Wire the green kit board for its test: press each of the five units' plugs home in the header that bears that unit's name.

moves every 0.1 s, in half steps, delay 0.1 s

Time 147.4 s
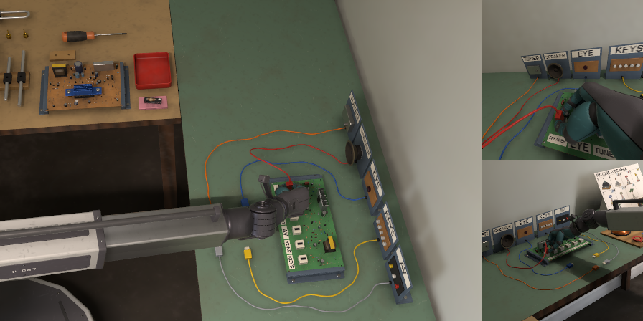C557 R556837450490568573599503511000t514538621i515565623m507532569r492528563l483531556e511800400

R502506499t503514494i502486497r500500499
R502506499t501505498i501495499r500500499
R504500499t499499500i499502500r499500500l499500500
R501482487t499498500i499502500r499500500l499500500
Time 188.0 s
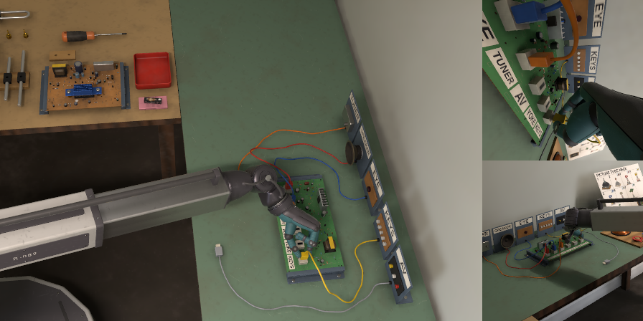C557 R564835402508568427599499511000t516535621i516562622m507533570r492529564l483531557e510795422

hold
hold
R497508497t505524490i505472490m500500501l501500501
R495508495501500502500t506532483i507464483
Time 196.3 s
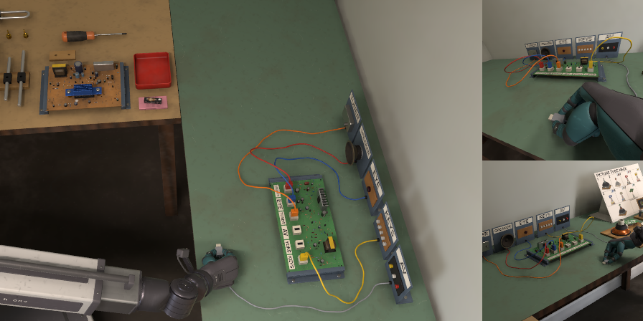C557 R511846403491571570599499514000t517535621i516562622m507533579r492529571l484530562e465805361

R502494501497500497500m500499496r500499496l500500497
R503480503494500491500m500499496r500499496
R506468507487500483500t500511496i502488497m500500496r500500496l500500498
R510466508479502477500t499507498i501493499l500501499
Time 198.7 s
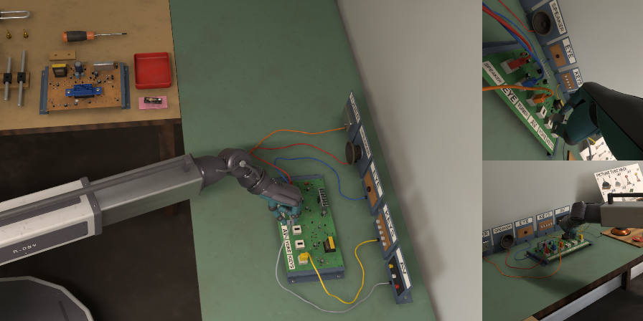C557 R555828421522584450597484516000t517535622i516563622m507532570r492529564l483531556e494785424

R526516512469502515500m500500501l500500501
R521514507475502513500
R516512504484500509500
R511512503491500505500
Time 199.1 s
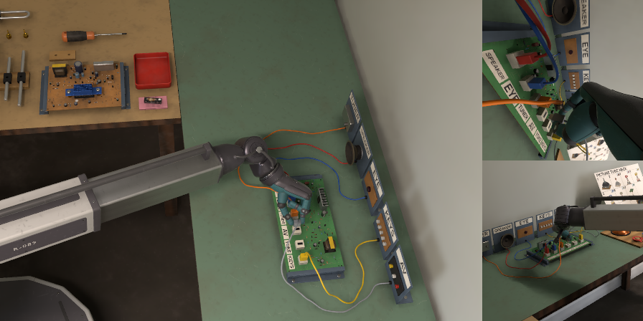C557 R560830422512573433599498516000t517534622i516563622m507532571r492529564l482531557e505789435

R506508500
R504504501
hold
hold
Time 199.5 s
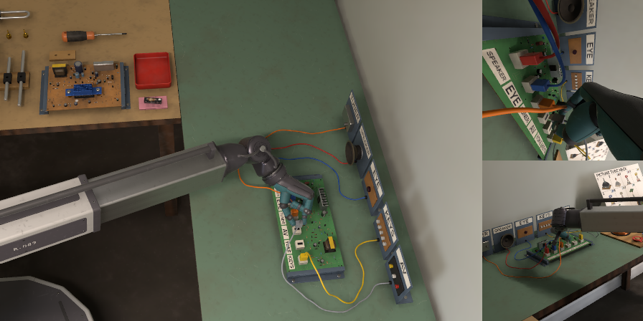C557 R561832422511571431599499516000t517534622i516563622m507532571r492529564l482531557e507791437

hold
Rt499509497m500500501l501500502
hold
hold
hold
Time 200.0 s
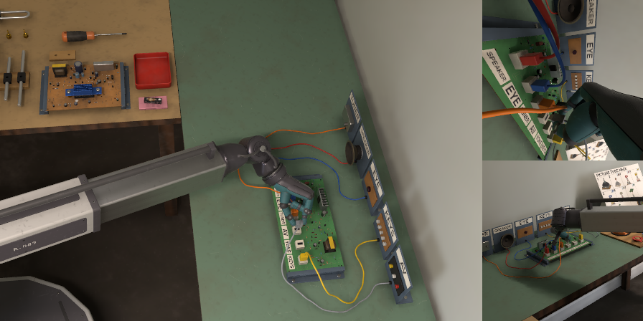C557 R561832422512571431599499516000t517534622i516563622m507532571r492529564l482531557e507791437

hold
R499502498494498502500
R498506499490498503500
R500508500492500502500
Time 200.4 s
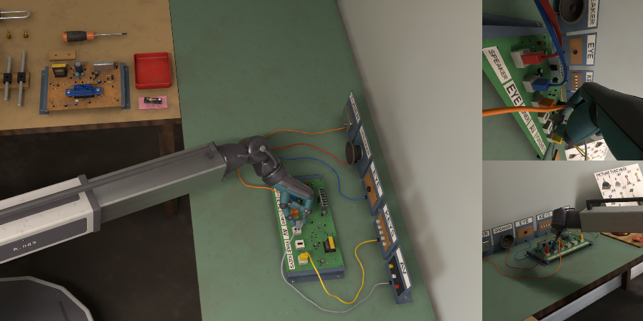C557 R561832422512570429599500516000t517534622i516563622m507532572r492529564l482531557e507791438

R500506500
R499506498
R499506498
R501506498
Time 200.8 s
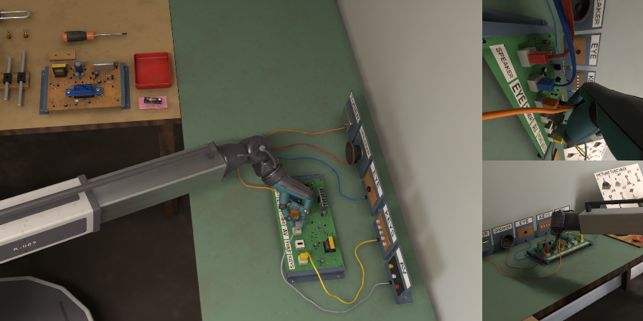C557 R561834422511568428599501516000t517534622i516563622m507532572r492529564l482531557e507793439

R502506499
hold
R499506498t500510497i501491498l501500501
Rt501512496i502489497m500500499
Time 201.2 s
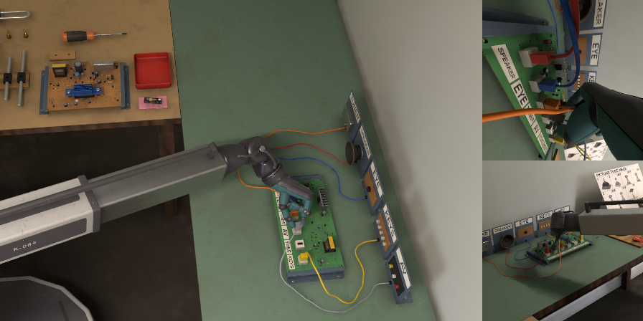C557 R561834422511568428599501516000t515535622i516563622m507532572r492529564l483531557e507794439

R499506498501498502500t501513496i502486497l501500500
R499506498501496502500t502514495i503484496
R499506496500492500500t502515494i503482495m500500499
R499508496500490500500t503517493i503480494
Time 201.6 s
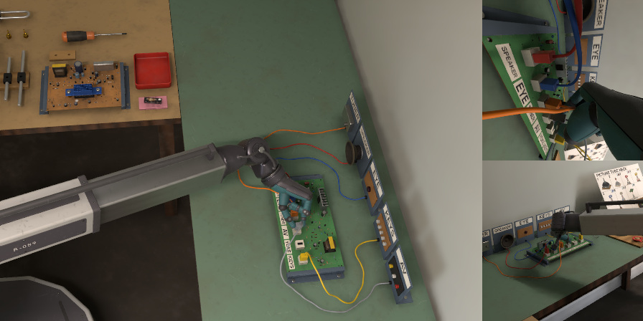C557 R561835422513568428598501518000t514537621i516564623m507532571r492529564l483531557e507794438

hold
R501510498501512502500
R501510498500526500500
R501510498500516500500
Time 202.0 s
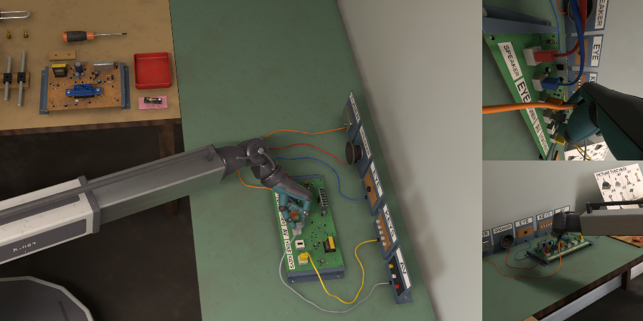C557 R561835422511568428599501516000t514538621i515565623m507533570r492529564l483531557e507794438

R499508496501498502500
R497508497501492502500
hold
R499508496
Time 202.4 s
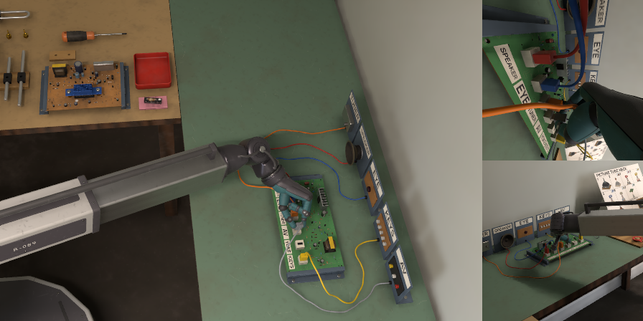C557 R560835422511568427599501515000t513538621i515565623m507533570r492529564l483531557e508795439

hold
hold
hold
R493508496t504519492i504475493
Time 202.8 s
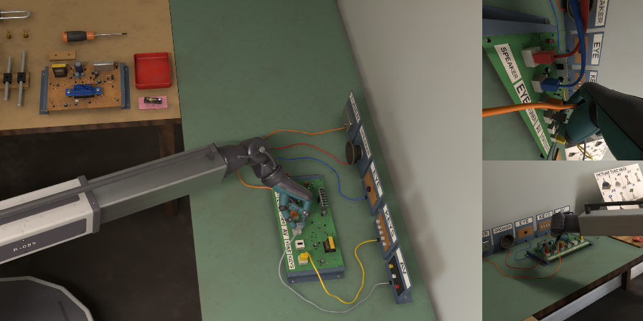C557 R560835422511568427599501515000t514538621i515565623m507533570r492529564l483531557e508795439

R486510495t506529484i507463485m500500501l501500501
Rt506531481i508459482
R493512496i508458482m500500499
R492516494t505530482m500500499l501500500
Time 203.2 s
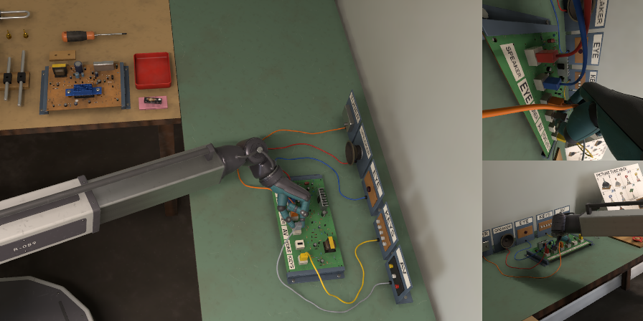C557 R559835422511568427599500516000t515541620i515567623m507533571r492529564l483531557e506795439

R490520492
R492524492
R494524493
R494522493
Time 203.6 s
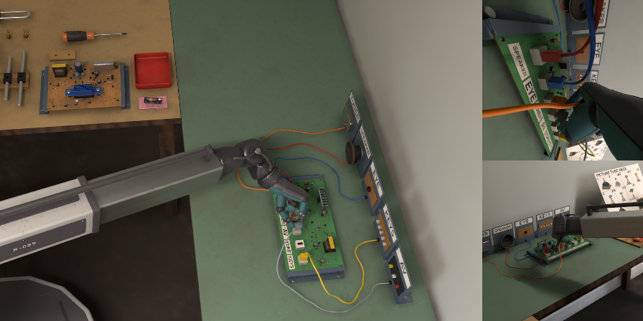C557 R559837422512568428599500516000t514544619i515570623m507533570r492529564l483531557e505796439

R495514495
R497508497
R501500498
R504496499
